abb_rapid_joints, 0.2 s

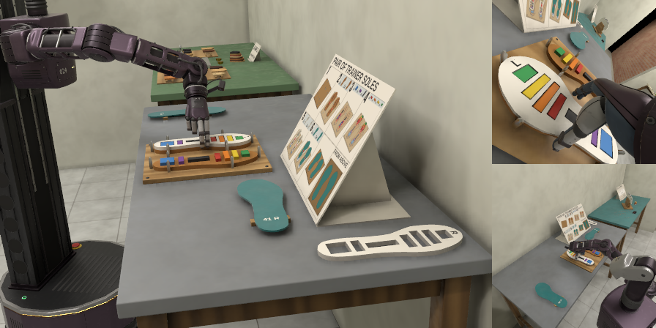R joints 96 17 -128 53 81 -77 111, 641 -229 35, -2 -1 -100, 33 -94 0, 81, tips 12 -10 103, 20 84 106, 5 86 106, -8 35 50, -19 34 45. Torso joints 605. Base. Camera 1092 -1660 502, -21 91 -34, 98 21 -5
MoveAbsJ [95.8,17.1,-127.9,53.2,80.5,-76.7,111.0], vmax, fine, tool0;
g_MoveTo 80.6;
Set_thumb [12.0,-10.1,103.2];
Set_index [19.9,84.1,105.8];
Set_middle [5.5,85.9,105.8];
Set_ring [-8.4,35.0,50.0];
Set_little [-18.5,34.2,45.0];
Set_torso [605.2];
Set_base [0.0,0.0,0.0];

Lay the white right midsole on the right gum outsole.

MoveAbsJ [96.0,17.2,-127.9,53.4,80.5,-76.8,111.0], vmax, fine, tool0;
Set_thumb [13.0,-8.0,104.3];
Set_index [19.9,86.7,105.1];
Set_middle [5.4,87.3,105.5];
Set_ring [-8.5,33.8,54.2];
Set_little [-18.0,33.8,48.3];
